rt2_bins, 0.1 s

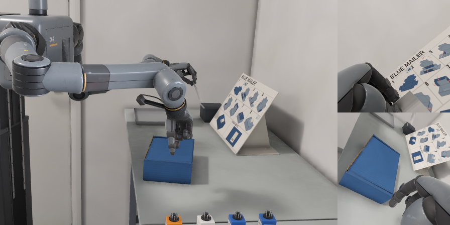R 598 -220 170, 7 -9 -99, 17 98 -7, 32, tips 17 13 124, 27 79 125, 6 44 75, -13 40 67. L 550 535 223, 61 19 -77, -74 -21 -64, 0, tips 17 -41 123, 24 -54 124, 6 -53 125, -14 -42 56. Base. Camera 757 -1373 600, -16 95 -27, 98 18 5

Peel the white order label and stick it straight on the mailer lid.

0 128 128 128 128 128 128 170 128 128 128 128 128 128 128 128 128 128 128 128 125 105 130 127 132 125 255 128 128 128 128 128 128 128 128 128 128 128 128 128 128 128
